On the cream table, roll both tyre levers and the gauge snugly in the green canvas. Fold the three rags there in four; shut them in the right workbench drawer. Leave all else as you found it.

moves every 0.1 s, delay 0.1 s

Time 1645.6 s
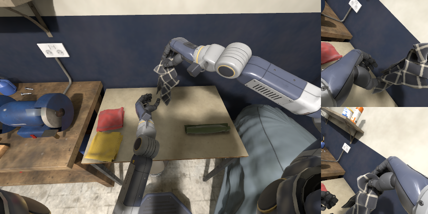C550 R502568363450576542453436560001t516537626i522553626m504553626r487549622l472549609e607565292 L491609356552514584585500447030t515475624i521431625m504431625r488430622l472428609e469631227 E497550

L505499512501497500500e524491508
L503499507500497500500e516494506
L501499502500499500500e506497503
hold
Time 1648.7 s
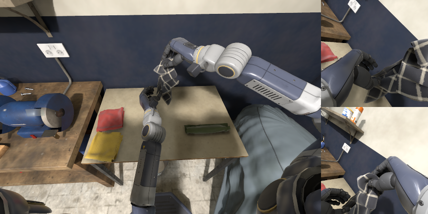C550 R502569363450576542453436560001t516537626i522553626m504553626r487549622l472549609e608565292 L492608367549514586587500450030t515475624i521431625m504431625r488430622l472428609e482626236 E497550

hold
hold
hold
hold
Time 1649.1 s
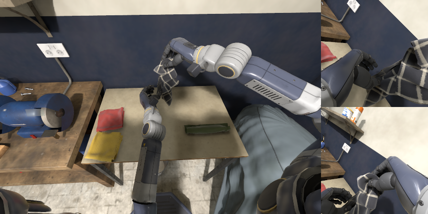C550 R502569363450576542453436560001t516537626i522553626m504553626r487549622l472549609e608565292 L492608367549514586587500450030t515475624i521431625m504431625r488430622l472428609e483625236 E497550

L498500499
hold
Lt500495500i500504500m500505500r500505500l500505500
L500500500
L500501501i500505500m500505500r500505500l500505500
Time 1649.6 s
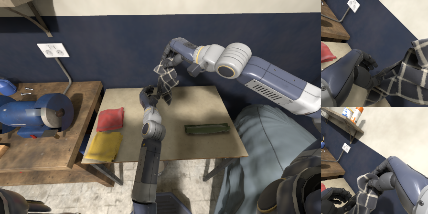C550 R502569363450576542453436560001t516537626i522553626m504553626r487549622l472549609e608565292 L492608367549514586587500450023t515472624i521434625m504434625r488434622l472432609e483625236 E497550

L501502501t500496500i500505500m500505500r500505500l500505500
L501503501t500496500i500505500m500505500r500505500l500506500
L500502501i500505500m500505500r500505500l500506500
L500501500t500496500i500505500m500505500r500505500l500506500
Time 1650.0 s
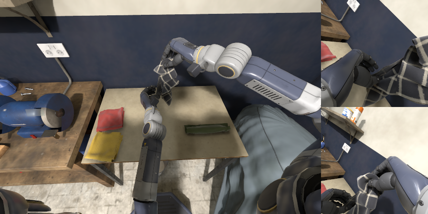C550 R502569363450576542453436560001t516537626i522553626m504553626r487549622l472549609e608565292 L493609368549514586587500450013t515468624i521439625m504440625r488440622l472438609e484625237 E497550

Lt500496500i500505500m500505500r500505500l500506500
L499500499t500496500i500505500m500505500r500505500l500506500
L499500499t500496500i500505500m500506500r500505500l500506500
Lt499495500i500505500m500506500r500505500l500506500
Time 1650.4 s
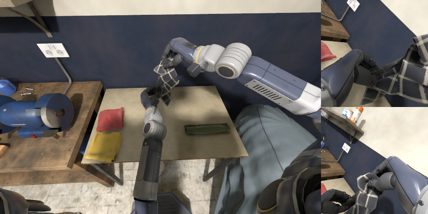C550 R502569363450576542453436560001t516537626i522553626m504553626r487549622l472549609e608565292 L493610369549514586587500450003t516463624i521445626m504446626r488446622l472446610e484625237 E497550

Li500506500m500506500r500505500l501505500
Lt500495500i500506499m500505500r500505500
Lt500493499i500506498r500504500
Lt500492499
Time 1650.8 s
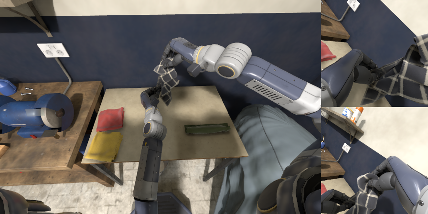C550 R502569363450576542453436560001t516537626i522553626m504553626r487549622l472549609e608565292 L493610369549514586587500450000t515462626i521448626m503451627r488452622l473451610e484625237 E497550

Lt501490497i499506498m501504498
Lt502482493i499510496m501506496
Lt503475489i498515494m501509495
Lt503474489
hold
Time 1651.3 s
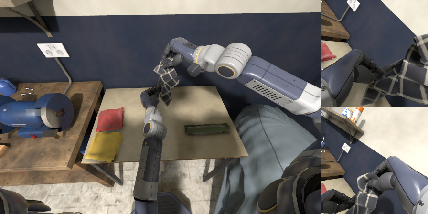C550 R502569363450576542453436560001t516537626i522553626m504553626r487549622l472549609e608565292 L493610369549514586587500450000t515462625i522449626m503452626r488453622l473451610e484625237 E497550

hold
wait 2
Le496503502
L499499499e486509505
Le478513508
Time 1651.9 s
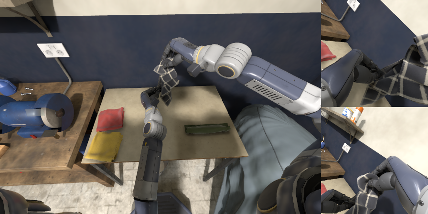C550 R502569363450576542453436560001t516537626i522553626m504553626r487549622l472549609e607565292 L493610369550514586587500450000t515461625i522449626m502453626r488453622l473451610e481627238 E497550

Le476514510
Le477512510
Le478510510
Le480508509
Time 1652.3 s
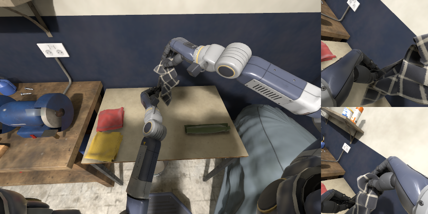C550 R502568363450576542453436560001t516537626i522553626m504553626r487549622l472549609e608565292 L493609369549514586587500450000t515461625i522449626m502453626r488453622l473451610e471632242 E497550

Le482506509
Le484505508
hold
hold
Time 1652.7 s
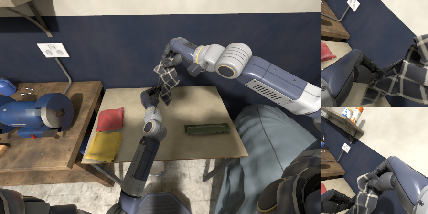C550 R502568363450576542453436560001t516537626i522553626m504553626r487549622l472549609e608565292 L493610369549514586587500450000t515461625i522449626m502453626r488453622l473451610e464634245 E497550

hold
hold
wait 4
Le507498497
Le515495493
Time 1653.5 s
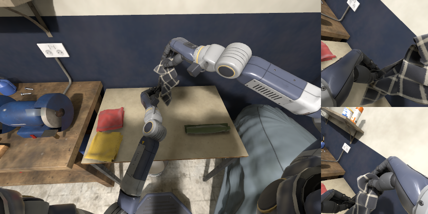C550 R502568363450576542453436560001t516537626i522553626m504553626r487549622l472549609e608565292 L493610369549514586587500450000t515461625i522449626m502453626r488453622l473451610e465634244 E497550

Le521493491
Le524491490
Le526489490
Le528486490
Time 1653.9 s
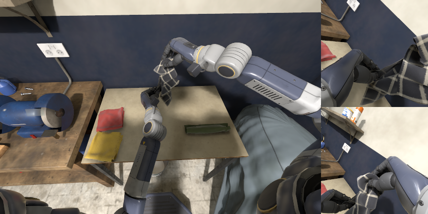C550 R502568363450576541453436560001t516537626i522553626m504553626r487549622l472549609e608565292 L493610369549514586587500450000t515461625i522449626m502453626r488453622l473451610e475630240 E497550

Le530483491
Le531480492
Le532478493
Le531475495
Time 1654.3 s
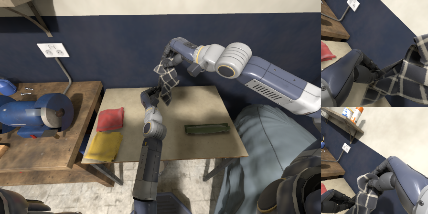C550 R502568363450576542453436560001t516537626i522553626m504553626r487549622l472549609e608565292 L493610369550514586587500450000t515461625i522449626m502453626r488453622l473451610e488622236 E497550

Le530473497
Le527473499
Le523476501
Le517480502
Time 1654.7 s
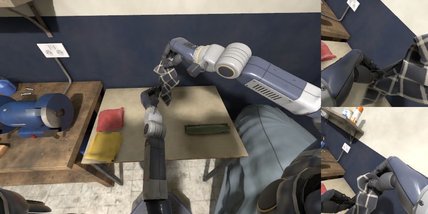C550 R502569363450576542453436560001t516537626i522553626m504553626r487549622l472549609e607565292 L493610369550514586587500450000t515461625i522449626m502453626r488453622l473451610e500611235 E497550

Le512485503
Le509489503
Le507492502
Le505494502
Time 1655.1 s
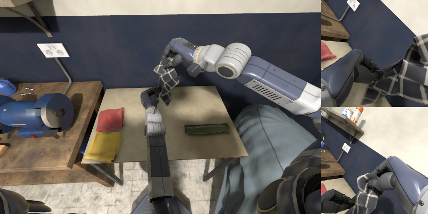C550 R502569363450576541453436560001t516537626i522553626m504553626r487549622l472549609e607565292 L493610369550514586587500450000t515461625i522449626m502453626r488453622l473451610e504606235 E497550

Le504495502
Le503496502
Le502496502
Le502497502
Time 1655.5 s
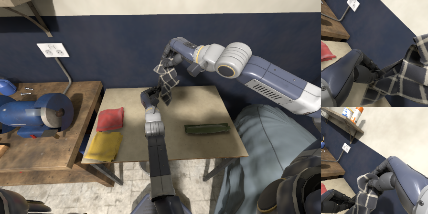C550 R502568363450576542453436560001t516537626i522553626m504553626r487549622l472549609e607565292 L493609369550514586587500450000t515461625i522449626m502453626r488453622l473451610e505604235 E497550

Le502497502
hold
R498500498500501501500 L497500499500501500500e499502501
R499504498496504503500 L494502498500504500500e489516500
